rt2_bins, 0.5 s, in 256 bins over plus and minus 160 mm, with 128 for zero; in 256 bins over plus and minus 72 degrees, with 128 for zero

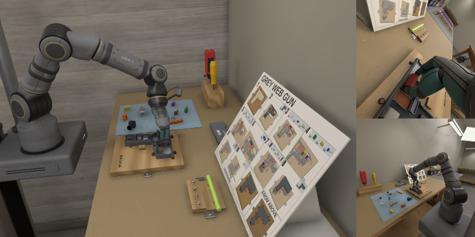R 495 -102 39, 0 10 -99, 1 -99 -10, 14, tips 13 19 104, 13 56 105, 6 37 58. Base. Camera 477 -1007 535, 6 91 -42, 99 -10 -6

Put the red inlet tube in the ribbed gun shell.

0 128 127 127 123 128 127 255 128 128 128 128 128 128 128 128 128 128 128 128
